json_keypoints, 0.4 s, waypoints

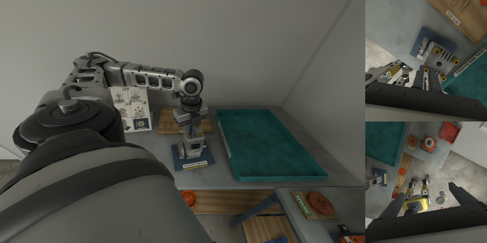R 346 -208 541, 0 0 -100, 0 -100 0, 110. L 311 314 205, 0 0 -100, 98 -19 0, 12. Base. Head 53 42. Camera 90 67 563, 45 59 -67, 80 -60 0
{"right": {"points": [346.0, -208.4, 660.6, 346.1, -143.3, 540.7, 346.1, -273.3, 540.6]}, "left": {"points": [311.9, 313.8, 324.7, 327.1, 310.9, 204.6, 295.5, 316.9, 204.8]}, "base": [0.0, 0.0, 0.000], "head": [0.924, 0.734]}

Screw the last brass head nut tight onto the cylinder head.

{"right": {"points": [345.6, -209.0, 660.4, 345.7, -144.0, 540.4, 345.8, -274.0, 540.4]}, "left": {"points": [311.6, 314.3, 324.1, 316.1, 304.8, 204.2, 307.1, 322.9, 204.1]}, "base": [0.7, 0.0, 0.000]}
